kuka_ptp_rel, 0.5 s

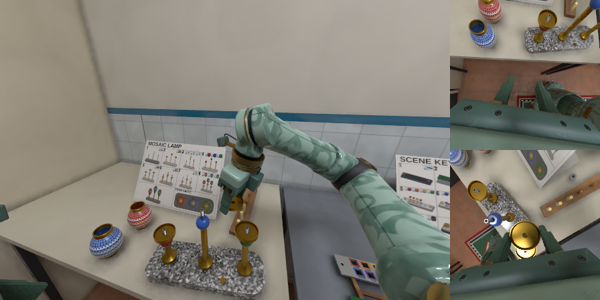R joints 102 61 -57 127 146 -134 -82, 449 -259 222, 25 7 -96, 29 -96 1, 57. L joints 88 43 -55 123 119 -105 -134, 483 97 180, 23 -45 -86, -89 -46 0, 45. Torso joints 207. Base. Head -36 20. Camera 201 -55 481, 76 -55 -34, -59 -81 0

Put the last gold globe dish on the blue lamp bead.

R: PTP_REL {A1 7.33, A2 -8.51, A3 -3.54, A4 -0.18, A5 4.59, A6 -0.06, A7 5.41}
R: GRIP(47.5)
L: PTP_REL {A1 0.07, A2 -0.08, A3 -0.06, A4 0.00, A5 -0.01, A6 -0.04, A7 0.11}
